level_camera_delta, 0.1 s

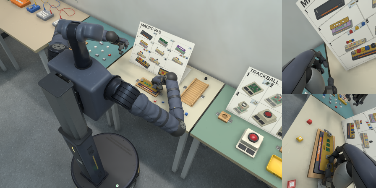R 96 1216 1004, 0 100 0, -55 0 83, 9, tips 17 30 107, 18 64 108, 7 44 71, -10 40 64, -22 39 57. L -128 1123 1275, 0 100 0, -47 0 -88, 17, tips 17 -24 106, 17 -70 108, 6 -43 74, -10 -40 66, -21 -39 59. Base. Camera 1236, -1 78 62, 100 1 0

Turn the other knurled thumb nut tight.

R499500500500506500495t500505500i500495500m500500503r500500503l500500502 L500500500t500500500i500499500m500500500r500500500l500500500 B500500500
